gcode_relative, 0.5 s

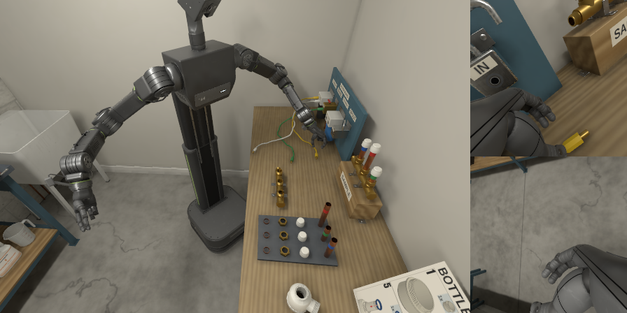R 305 -651 1117, 94 -10 -32, -34 -35 -88, 33, tips 13 16 104, 20 62 105, 6 62 105, -8 34 56, -18 33 50. L 441 457 918, 16 -14 -98, -81 -58 -5, 32, tips 13 -17 105, 20 -62 106, 5 -62 105, -8 -34 55, -18 -33 50. Base. Camera 922 -495 1723, -60 45 -66, 63 77 -5

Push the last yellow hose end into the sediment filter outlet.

T1 G91 G1 X0.4 Y-0.2 Z-0.3 A0.0 B0.0 C0.0 S33.3
T2 G91 G1 X7.7 Y-6.4 Z-47.5 A0.0 B0.0 C1.3 S32.4
